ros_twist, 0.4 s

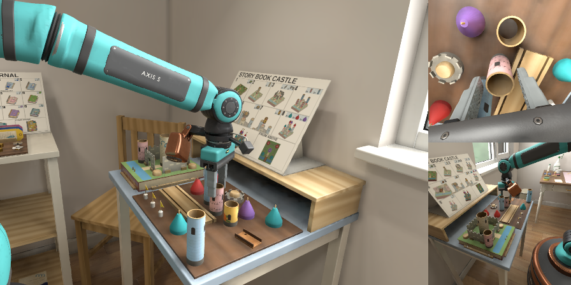R 551 111 80, 0 -1 -100, -68 -73 0, 50. Camera 335 -547 415, 28 91 -29, 96 -28 4

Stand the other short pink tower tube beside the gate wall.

twist: {linear: {x: 0.000, y: -0.001, z: 0.000}, angular: {x: 0.00, y: 0.00, z: 0.00}}
gripper: {position: 0.044}
